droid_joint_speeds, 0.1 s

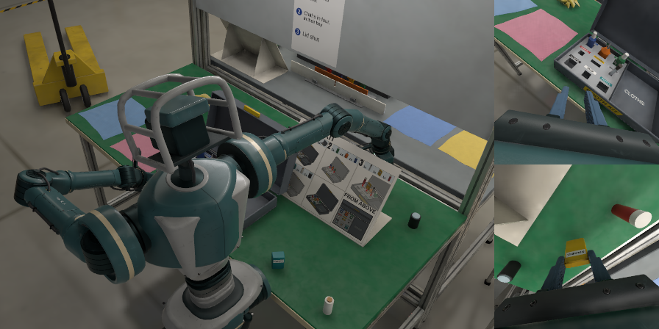R joints 48 101 -133 43 -15 43 -148, -34 -834 892, -11 -20 -97, 86 -50 1, 43. L joints 90 9 -117 98 -141 26 -114, 450 -145 948, 33 -67 -67, -87 -48 5, 30. Torso joints 455. Base. Camera -687 476 2094, 56 -52 -65, -68 -74 1

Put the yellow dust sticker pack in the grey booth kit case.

[-0.46, 0.28, 0.73, 0.18, -0.42, 0.18, 0.42, 0.64, 0.00, 0.00, 0.00, 0.00, 0.00, 0.00, 0.00, 0.73, 0.000, 0.000, 0.000, 0.00]
